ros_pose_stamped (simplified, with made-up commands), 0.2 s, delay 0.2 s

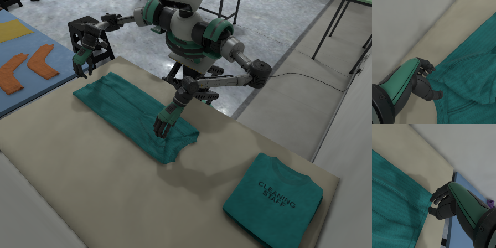R 582 -252 101, 0 -1 -100, 100 -1 0, 13, tips 15 32 125, 21 61 125, 4 61 126, -12 62 122, -27 64 110. L 588 294 95, 3 -1 -100, -98 20 -3, 63, tips 15 -10 125, 21 -88 126, 4 -88 126, -12 -86 121, -28 -88 109. Base. Camera 1059 727 852, -54 -38 -75, -61 79 5
right_pose: {position: {x: 0.5818, y: -0.2522, z: 0.1007}, orientation: {x: 0.710, y: 0.704, z: -0.004, w: 0.004}}
right_gripper: {position: 0.0135}
right_thumb: {thumb_x: 0.0148, thumb_y: 0.0325, thumb_z: 0.1247}
right_index: {index_x: 0.0212, index_y: 0.0609, index_z: 0.1255}
right_middle: {middle_x: 0.0041, middle_y: 0.0609, middle_z: 0.1258}
right_ring: {ring_x: -0.0125, ring_y: 0.0618, ring_z: 0.1219}
right_little: {little_x: -0.0275, little_y: 0.0639, little_z: 0.1096}
left_pose: {position: {x: 0.5885, y: 0.2943, z: 0.0948}, orientation: {x: -0.633, y: 0.774, z: -0.011, w: 0.007}}
left_gripper: {position: 0.0633}
left_thumb: {thumb_x: 0.0151, thumb_y: -0.0097, thumb_z: 0.1249}
left_index: {index_x: 0.0208, index_y: -0.0876, index_z: 0.1256}
left_middle: {middle_x: 0.0040, middle_y: -0.0883, middle_z: 0.1256}
left_ring: {ring_x: -0.0124, ring_y: -0.0861, ring_z: 0.1214}
left_little: {little_x: -0.0276, little_y: -0.0878, little_z: 0.1095}
base: {forward: 0.0000, left: 0.0000, turn_left: 0.000}

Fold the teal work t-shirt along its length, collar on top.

right_pose: {position: {x: 0.5818, y: -0.2522, z: 0.1006}, orientation: {x: 0.710, y: 0.704, z: -0.004, w: 0.004}}
right_gripper: {position: 0.0133}
right_thumb: {thumb_x: 0.0148, thumb_y: 0.0326, thumb_z: 0.1247}
right_middle: {middle_x: 0.0041, middle_y: 0.0617, middle_z: 0.1255}
right_little: {little_x: -0.0274, little_y: 0.0639, little_z: 0.1096}
left_pose: {position: {x: 0.5585, y: 0.2546, z: 0.1331}, orientation: {x: -0.679, y: 0.734, z: -0.003, w: 0.004}}
left_gripper: {position: 0.0597}
left_thumb: {thumb_x: 0.0152, thumb_y: -0.0082, thumb_z: 0.1248}
left_index: {index_x: 0.0209, index_y: -0.0868, index_z: 0.1257}
left_middle: {middle_x: 0.0040, middle_y: -0.0838, middle_z: 0.1256}
left_ring: {ring_x: -0.0124, ring_y: -0.0829, ring_z: 0.1214}
left_little: {little_x: -0.0274, little_y: -0.0847, little_z: 0.1090}
base: {forward: 0.0001, left: 0.0000, turn_left: 0.000}
